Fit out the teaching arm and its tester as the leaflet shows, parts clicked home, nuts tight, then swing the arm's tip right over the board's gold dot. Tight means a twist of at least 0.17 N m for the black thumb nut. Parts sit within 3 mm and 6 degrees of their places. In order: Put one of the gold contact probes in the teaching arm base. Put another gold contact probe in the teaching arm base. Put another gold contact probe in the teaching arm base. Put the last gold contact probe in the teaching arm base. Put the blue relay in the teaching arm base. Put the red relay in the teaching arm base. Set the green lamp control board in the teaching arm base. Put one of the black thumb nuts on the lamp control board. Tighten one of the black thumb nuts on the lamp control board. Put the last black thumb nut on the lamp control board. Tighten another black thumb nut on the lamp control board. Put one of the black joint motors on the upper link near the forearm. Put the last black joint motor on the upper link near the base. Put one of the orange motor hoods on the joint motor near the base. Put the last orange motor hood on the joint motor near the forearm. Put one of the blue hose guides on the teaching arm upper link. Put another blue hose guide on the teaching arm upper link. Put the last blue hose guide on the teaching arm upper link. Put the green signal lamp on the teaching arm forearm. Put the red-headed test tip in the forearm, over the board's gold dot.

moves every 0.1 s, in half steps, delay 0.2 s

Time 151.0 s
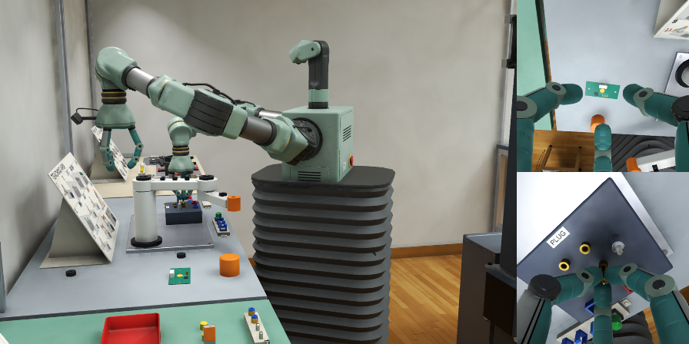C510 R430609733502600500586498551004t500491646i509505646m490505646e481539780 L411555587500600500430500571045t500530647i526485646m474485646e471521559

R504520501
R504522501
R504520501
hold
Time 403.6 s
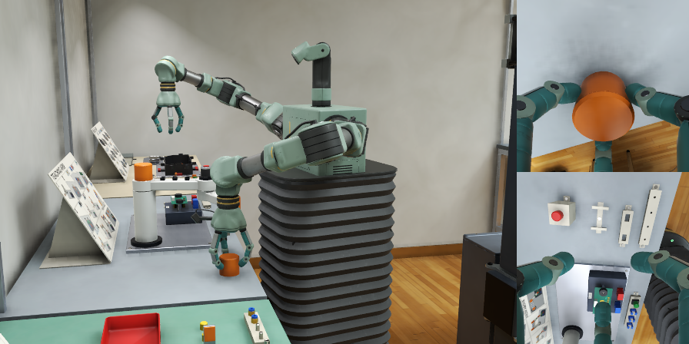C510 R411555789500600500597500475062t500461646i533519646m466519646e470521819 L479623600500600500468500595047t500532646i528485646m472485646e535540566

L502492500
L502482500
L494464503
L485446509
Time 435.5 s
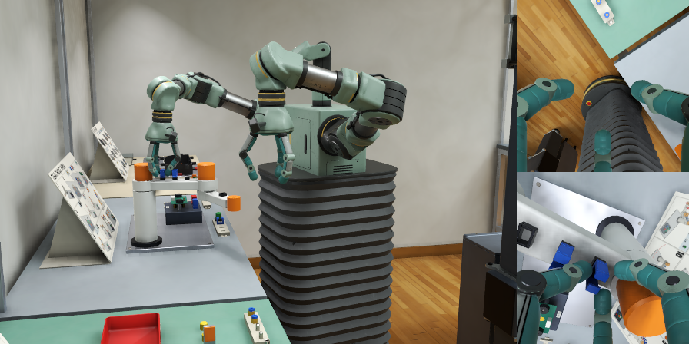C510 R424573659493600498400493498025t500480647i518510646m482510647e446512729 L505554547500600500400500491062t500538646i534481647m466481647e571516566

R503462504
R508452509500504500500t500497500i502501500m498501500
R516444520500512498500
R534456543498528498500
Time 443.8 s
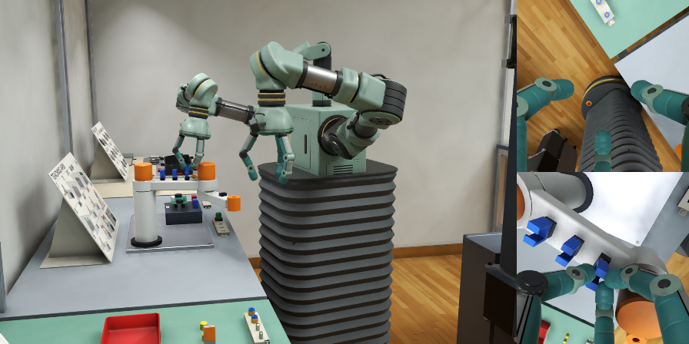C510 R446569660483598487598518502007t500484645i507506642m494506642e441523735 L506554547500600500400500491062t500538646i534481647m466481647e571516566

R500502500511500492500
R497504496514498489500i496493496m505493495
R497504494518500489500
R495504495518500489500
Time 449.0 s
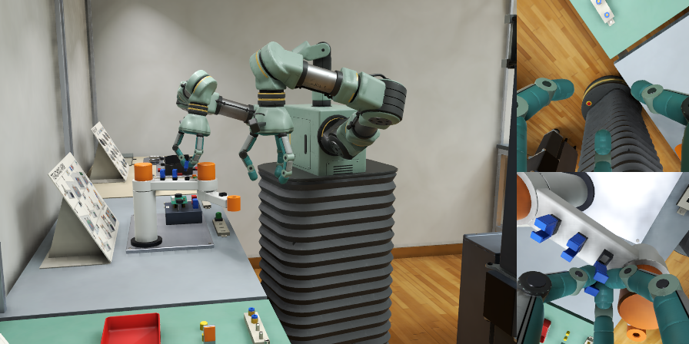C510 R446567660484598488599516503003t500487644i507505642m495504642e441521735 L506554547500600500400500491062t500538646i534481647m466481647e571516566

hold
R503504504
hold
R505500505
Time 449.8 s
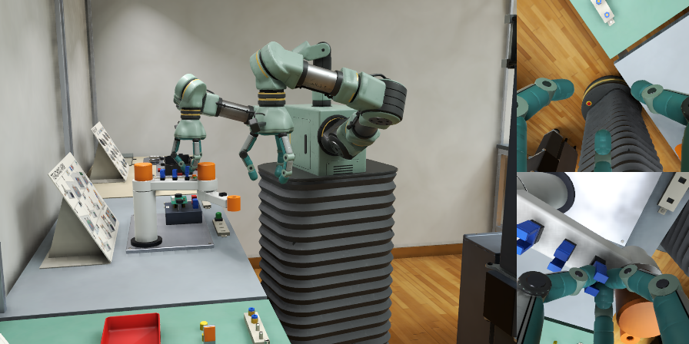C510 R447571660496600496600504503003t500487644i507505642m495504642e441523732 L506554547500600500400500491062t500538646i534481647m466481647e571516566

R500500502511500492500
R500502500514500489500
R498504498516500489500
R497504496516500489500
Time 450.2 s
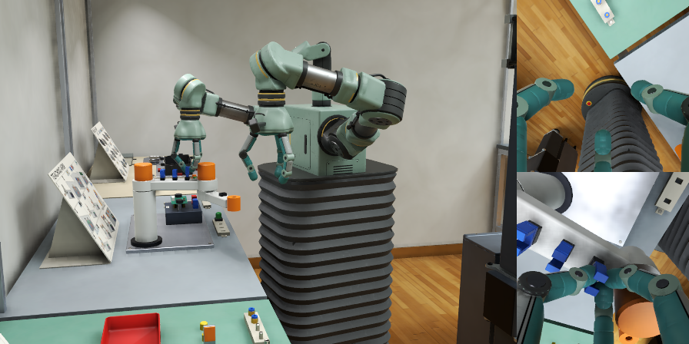C510 R447571660498600498600502504003t500487644i507505642m495504642e442523731 L505554547500600500400500491062t500538646i534481647m466481647e571516566

R498502498513500492500
hold
hold
hold
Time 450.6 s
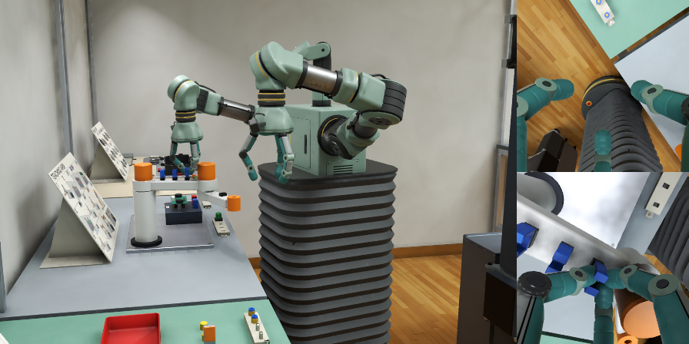C510 R446572659504600506600496504003t500487644i507505642m495504642e443521726 L505554547500600500400500491062t500538646i534481647m466481647e571516566

hold
R501504504
R502510502
R502516502
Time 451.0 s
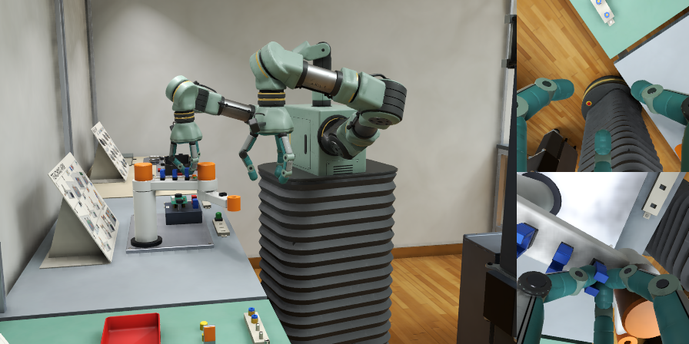C510 R446572659505600508600495503003t500487644i507505642m495504642e444521725 L505554547500600500400500491062t500538646i534481647m466481647e571516566

R501520504
R503524504
R503528504
R503528504
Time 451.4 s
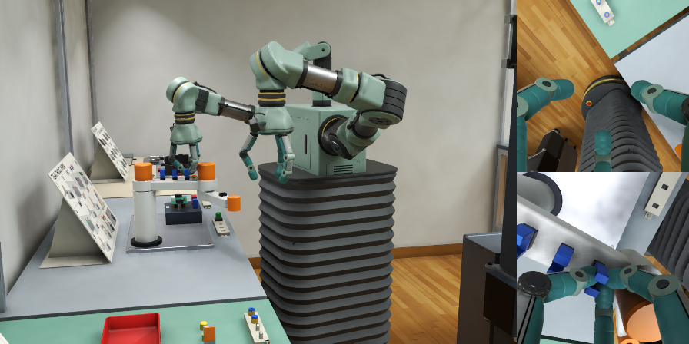C510 R446573659504600507600495503002t500488643i507506642m495504642e444522725 L506554547500600500400500491062t500538646i534481647m466481647e571516566

hold
R503518504
R503508504
R503498504
R503490504
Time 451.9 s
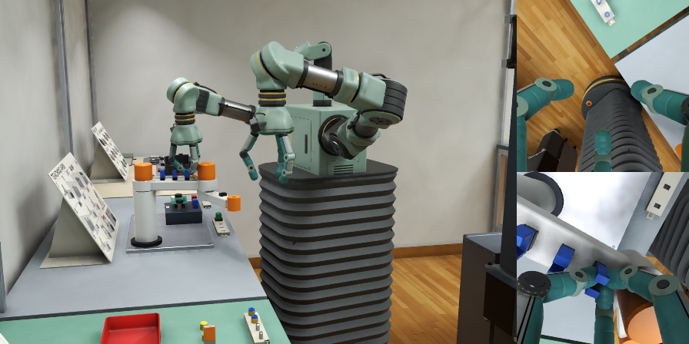C510 R446574659504600507600496503002t500488643i507506642m495505641e443522725 L506554547500600500400500491062t500538646i534481647m466481647e570516566

R503490504
hold
Rt500508497i492494496m507494496
Ri492494495
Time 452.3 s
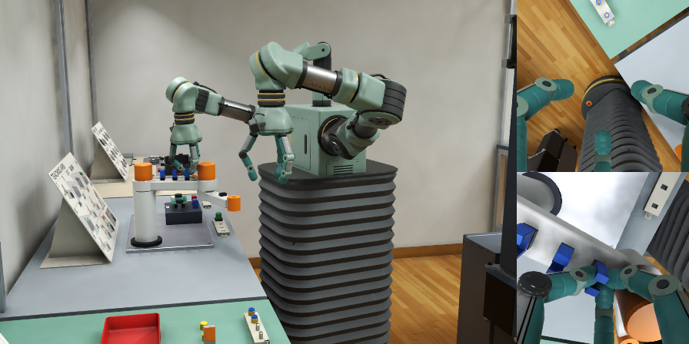C510 R446573659505600508600495503003t500487644i507506642m495505642e444521725 L505555547500600500400500491062t500538646i534481647m466481647e571516566

Rt500509496
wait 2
Rt500505497i496496497m503497497
Rt500498500i505501501m494502502
Rt500493502i510504504m488505504
Rt500493502i511505504m487506504
Rt500493501i509504503m489505503
Rt500497500i504502501m496502501
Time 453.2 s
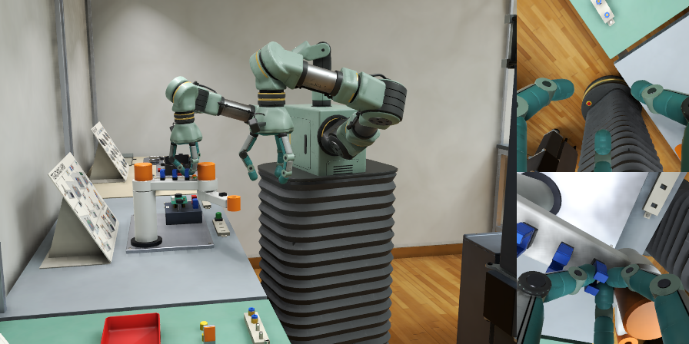C510 R446573659505600508600495504010t500484645i510507644m491506644e444521725 L506554547500600500400500491062t500538646i534481647m466481647e571516566

Rt500499500i501500500
Rt500501500
R502500502
R503498504
R503492504
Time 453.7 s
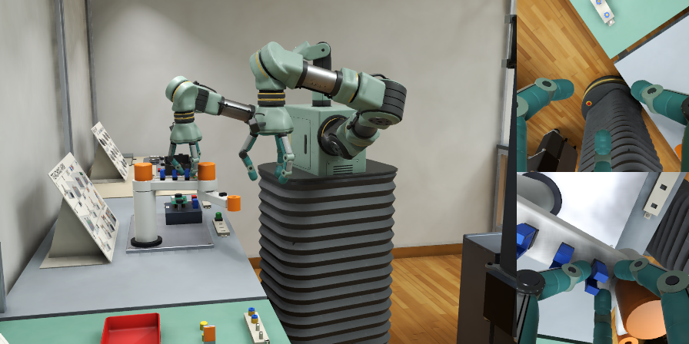C510 R446573659505600508600495503026t500479646i518510647m482510647e444521725 L505554547500600500400500491062t500538646i534481647m466481647e571516566

R503482504
R501468504
R501456506t500497500i503502500m497502500
R493452519500498500500
R483458541498494500500
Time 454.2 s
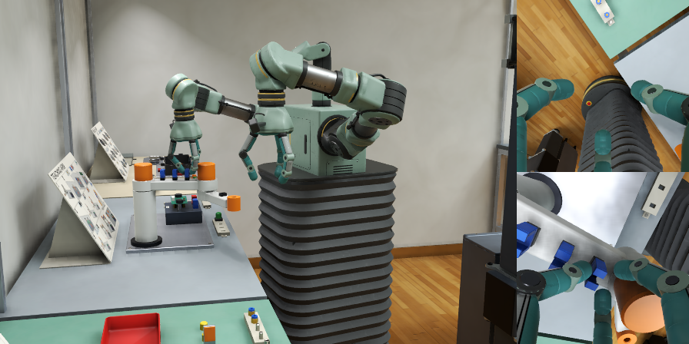C510 R446570659505600508600495503026t500479646i518510647m482510647e444520725 L505554547500600500400500491062t500538646i534481647m466481647e571516566

R473482582496490501500
R467512619496486501500e467522617
R476544646494482501500
R490566658494480501500
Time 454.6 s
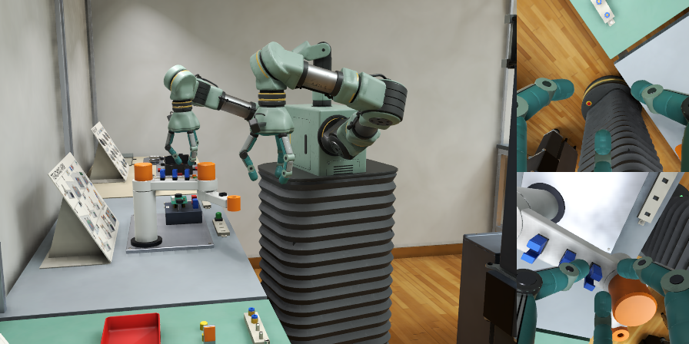C510 R443565666504600507600495507032t500476647i521512647m479512647e444515730 L506555547500600500400500491062t500538646i534481647m466481647e571516566

R512582656494478503500
R529592649494478503500
R548600640496480503500
R561608632496480503500
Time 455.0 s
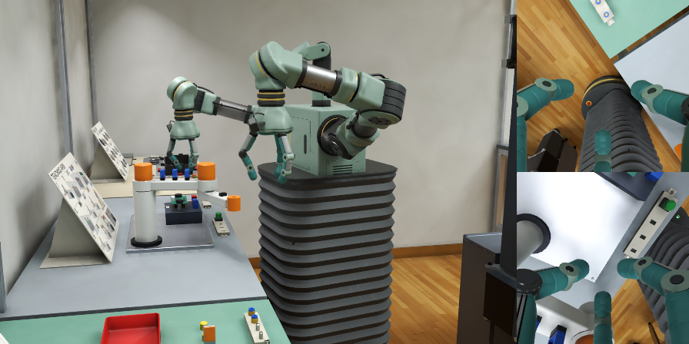C510 R441575690503600504598497518032t500476647i521512647m479512647e439523755 L505554547500600500400500491062t500538646i534481647m466481647e571516566

R573614621496482503500
R579620608496482503500
R582622591496486501500
R577620574498488500500
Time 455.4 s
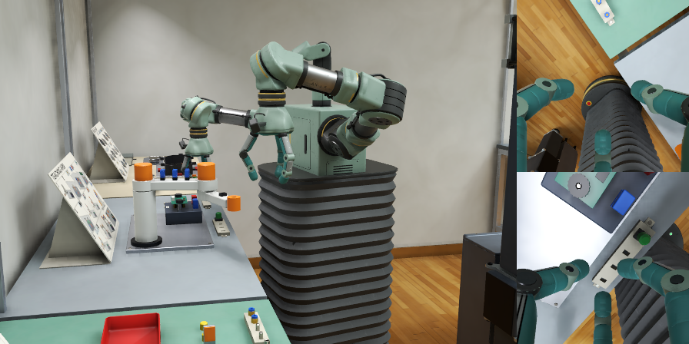C510 R450592710500600502596499528032t500476647i521512647m479512647e440535776 L506554547500600500400500491062t500538646i534481647m466481647e571516566

R559602549498492500500
R537578528
R518546513
hold
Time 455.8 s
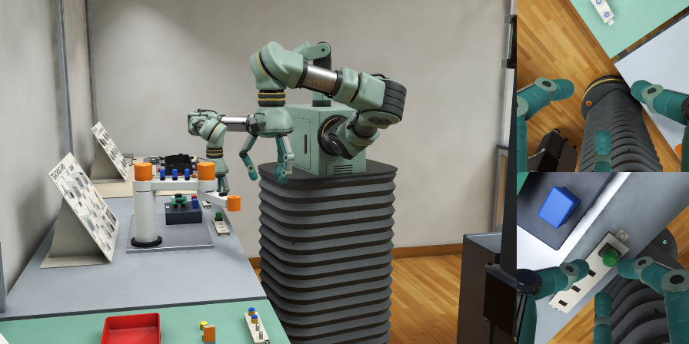C510 R461611721500600500594500534032t500476647i521512647m479512647e443548788 L506554547500600500400500491062t500538646i534481647m466481647e571516566

hold
R503500504
hold
hold
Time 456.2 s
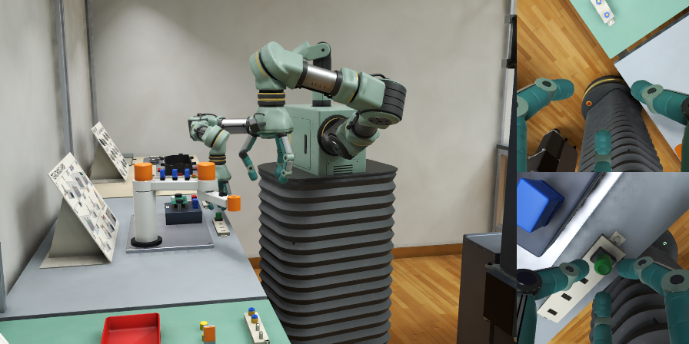C510 R463615722500600500594500535032t500476647i521512647m479512647e443552789 L505554547500600500400500491062t500538646i534481647m466481647e571516566

R502512502i499499500m501499500
R502526502500498500500
R502538502
R500538502
R500528502
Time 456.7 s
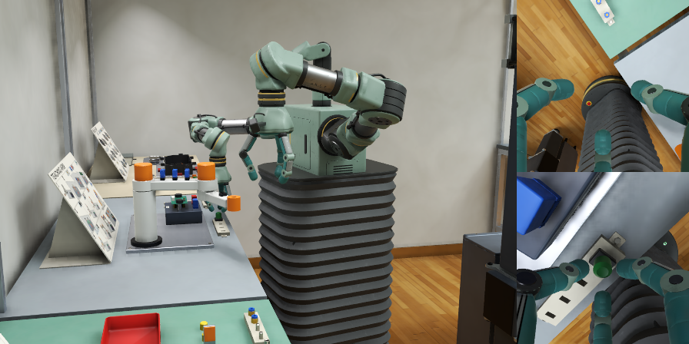C510 R463617722500600500594500535031t500476646i520512647m480512647e443553789 L506554547500600500400500491062t500538646i534481647m466481647e571516566

hold
R502506502
Rt500504500i496498500m504498500
Rt500505500i495497500
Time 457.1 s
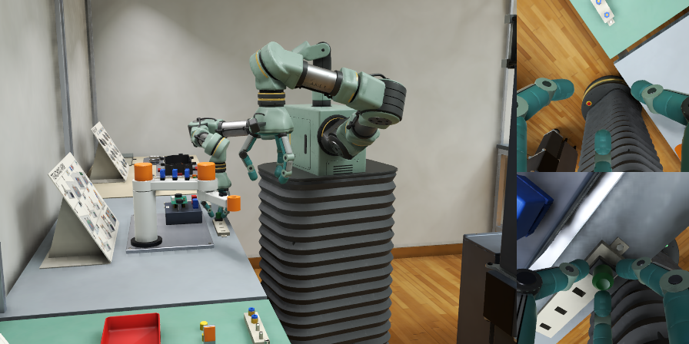C510 R463622722500600500594500535031t500476646i520511647m480511647e443557789 L505554547500600500400500491062t500538646i534481647m466481647e571516566

Rt500505500i495497500m505498500
Rt500505500i495497500m505497500
Rt500505500i495497500m505497500
Rt500501500i499500500m505497500
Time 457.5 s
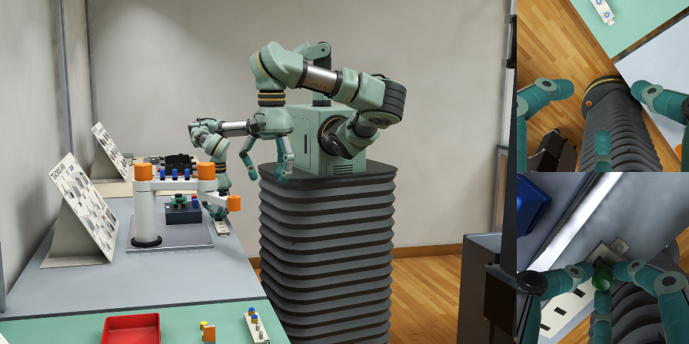C510 R463622722500600500594500535021t500482647i516509647m484509647e443557788 L506554547500600500400500491062t500538646i534481647m466481647e571516566

Rt500503498i495497497m504498497
Rt500506497i491495495m508495495
Rt500508496i489494494m509495494
hold
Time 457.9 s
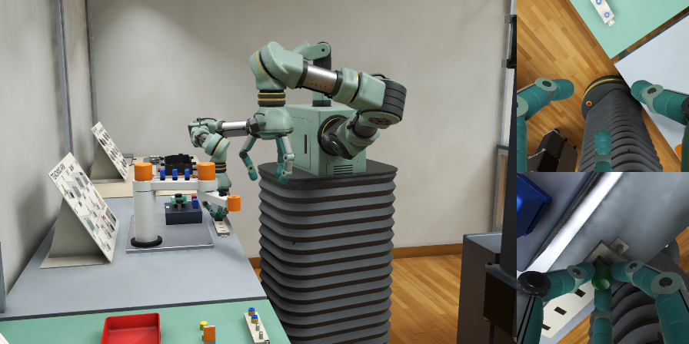C510 R463622722500600500594500535017t500483647i514508647m486508647e443557788 L506554547500600500400500491062t500538646i534481647m466481647e571516566

Rm509495495
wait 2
Rm510494495
Rt500508497i489494494
R500498500
hold
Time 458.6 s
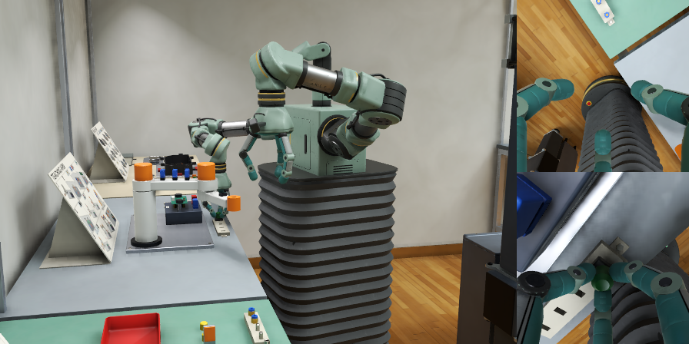C510 R463622722500600500594500535016t500484646i514508647m486508646e443557788 L505554547500600500400500491062t500538646i534481647m466481647e571516566

hold
hold
R502490502
R502484502
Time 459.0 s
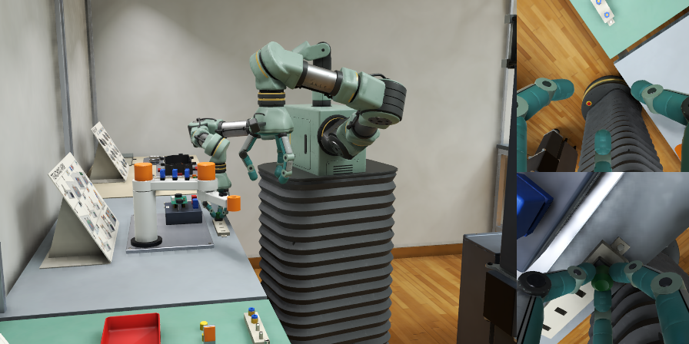C510 R463622721500600500594500535016t500484646i514508646m486508646e443557788 L505554547500600500400500491062t500538646i534481647m466481647e571516566

R502472502
R502462502
R501440496
R504416487498498500500
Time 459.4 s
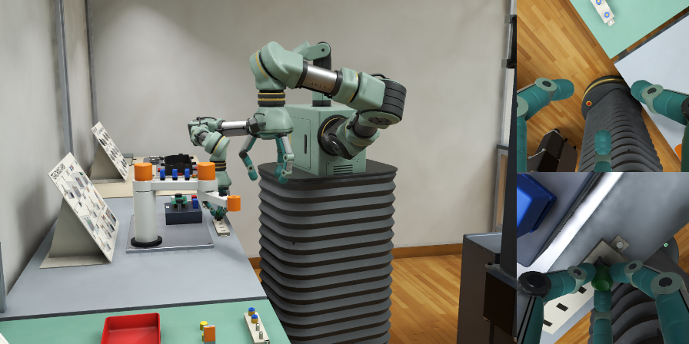C510 R463620721500600500594500535016t500484646i514508646m486508646e443556788 L505554547500600500400500491062t500538646i534481647m466481647e571516566

R506386466496494499500
R509362444494490499500
R511350421494488499500
R514348404492484499500
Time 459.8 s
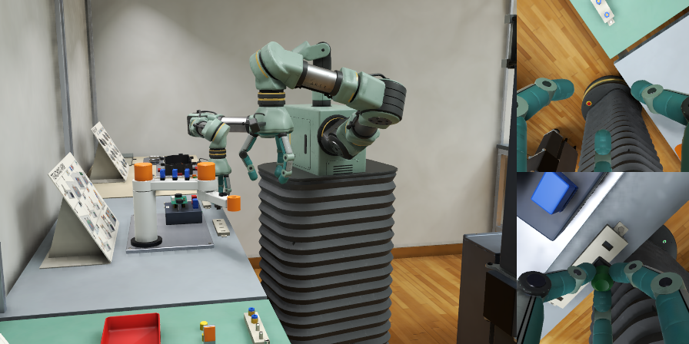C510 R463607718500600499593501537016t500484646i514508646m486508646e442549786 L505554547500600500400500491062t500538646i534481647m466481647e571516566

R516354392492482499500
R518362381490480500500
R519370373490480500500
R520376367488478502500
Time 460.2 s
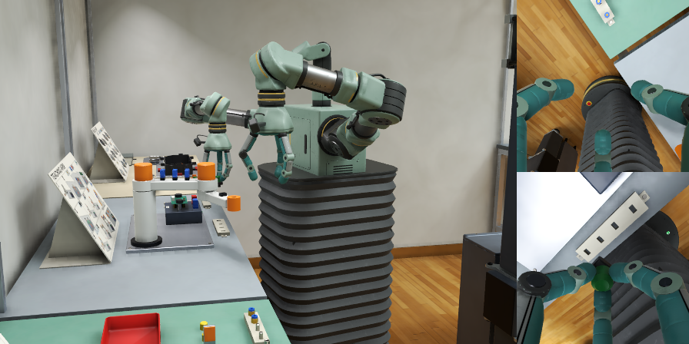C510 R465584703500600495590502544016t500484646i514508646m486508646e439535773 L505554547500600500400500491062t500538646i534481647m466481647e571516566

R521386361486478502500
R522396354486476502500
R522414344484476503500
R521436338484474503500
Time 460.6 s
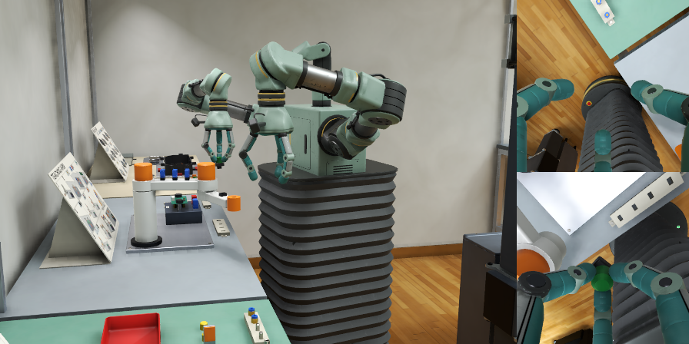C510 R467565681500599489584506554016t500484646i514508646m486508646e439522753 L505554547500600500400500491062t500538646i534481647m466481647e571516566

R520474342485476505500
R520514355487476504500
R515564386489482504500
R512600417490486504500
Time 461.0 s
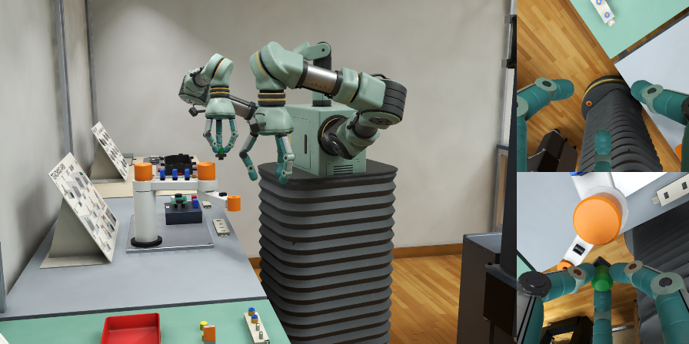C510 R471556656501598482576511565016t500484646i514508646m486508646e444514733 L506554547500600500400500491062t500538646i534481647m466481647e571516566

R506604452t500509496i490493495m511495495
R505586479
R503552495
hold
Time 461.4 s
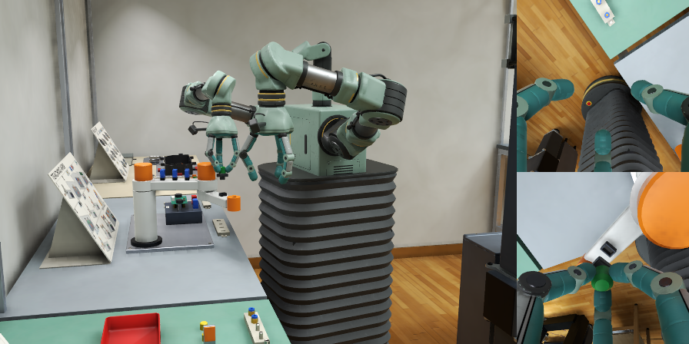C510 R472569642501598478570515569016t500484646i514508647m486508646e446522720 L505555547500600500400500491062t500538646i534481647m466481647e571516566

hold
hold
hold
hold
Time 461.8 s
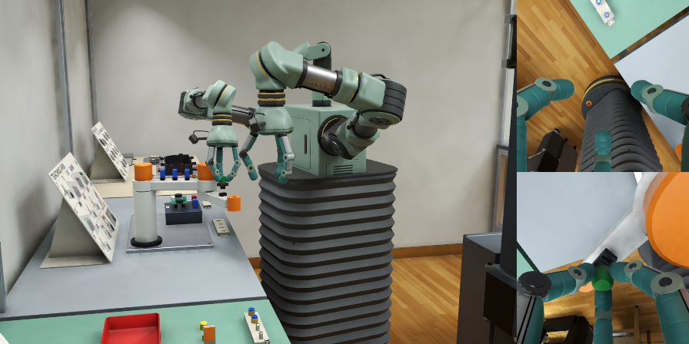C510 R472574641501597478570516570016t500484646i514507647m487508646e445526719 L506554547500600500400500491062t500538646i534481647m466481647e571516566

R499504504
R499510504500502498500
R499512504
R501510504
R501506504
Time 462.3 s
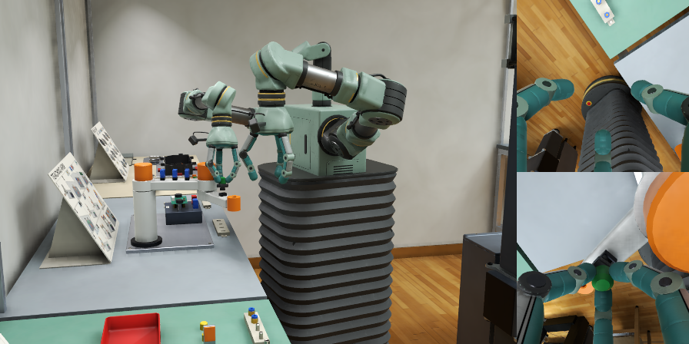C510 R472575642501597477570515569016t500484646i514507647m487508646e444527719 L506554547500600500400500491062t500538646i534481647m466481647e571516566

R501504504
R501502506
R501500508
R504498510
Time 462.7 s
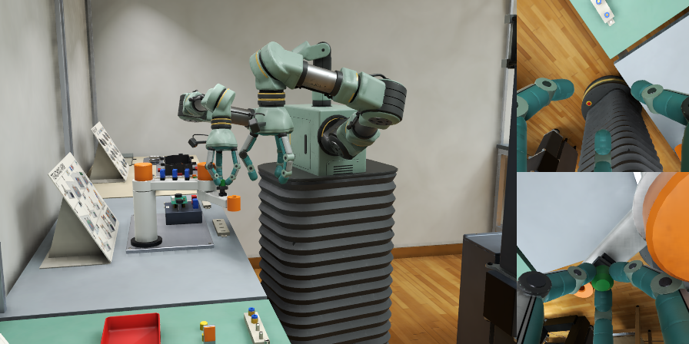C510 R472577642501597477571515569016t500484646i514507647m487508646e444528719 L505554547500600500400500491062t500538646i534481647m466481647e571516566

R504498510
R503498506504500501500
R502498502511500502500
R501500496518500501500i488494494m510494495
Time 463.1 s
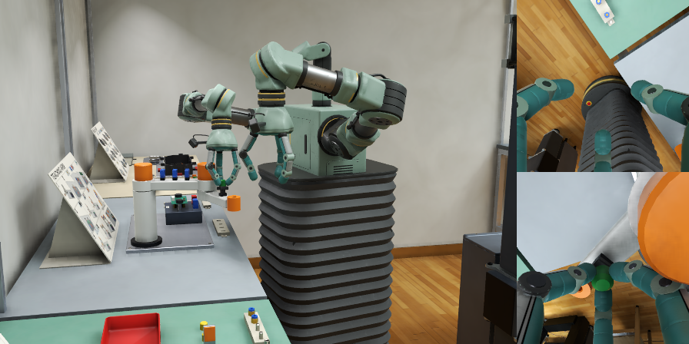C510 R472577643501597477571515569016t500484646i514507647m487508646e444529720 L505554547500600500400500491062t500538646i534481647m466481647e571516566

R503500491527500502500
R502502489531500501500
R502502487531500501500
R503500491523500502500
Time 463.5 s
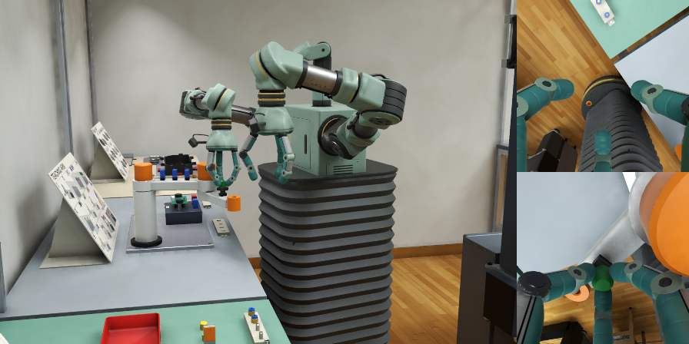C510 R472578642501599488571508570016t500484646i514508647m486508646e446526716 L506554547500600500400500491062t500538646i534481647m466481647e571516566

hold
hold
hold
R501498504
